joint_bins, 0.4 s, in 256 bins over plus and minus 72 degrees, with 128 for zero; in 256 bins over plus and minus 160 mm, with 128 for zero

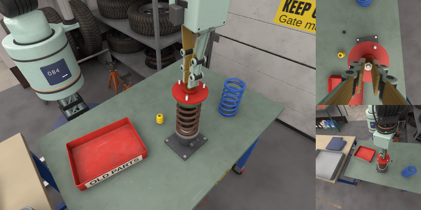R joints -16 41 86 0 53 122, 860 237 330, 0 0 -100, 96 -28 0, 16. Torso joints 151. Camera 1141 -109 665, -56 43 -71, 66 75 -6

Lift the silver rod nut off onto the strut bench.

128 128 128 128 128 66 12 128
